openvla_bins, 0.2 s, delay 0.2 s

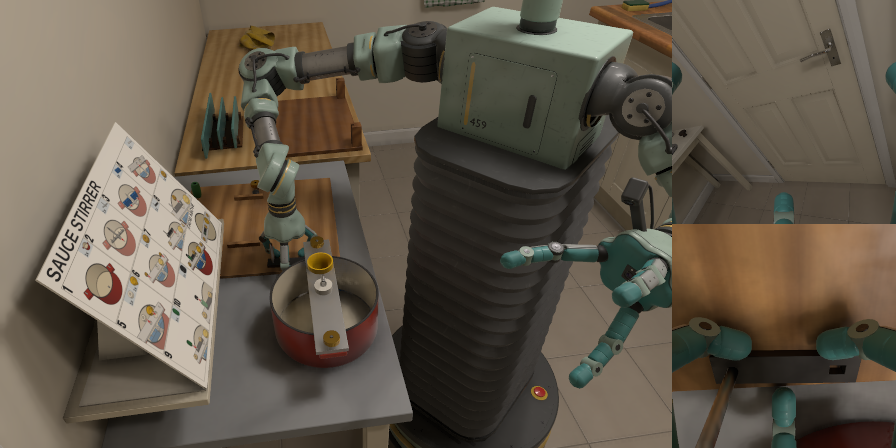R -110 87 1149, 3 78 62, 87 28 -41, 48, tips 0 -32 132, 28 16 133, -27 16 133. L 241 89 510, -88 37 -30, -47 -59 65, 142, tips 0 82 147, 71 -41 147, -71 -41 147. Base. Camera 788, -3 -78 -62

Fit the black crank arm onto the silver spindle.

128 128 128 128 128 128 84 128 130 127 126 127 128 129 128 128 128 128 128 128 128 128 255 128 128 128 128 128 128 128 128 128 128 128 128
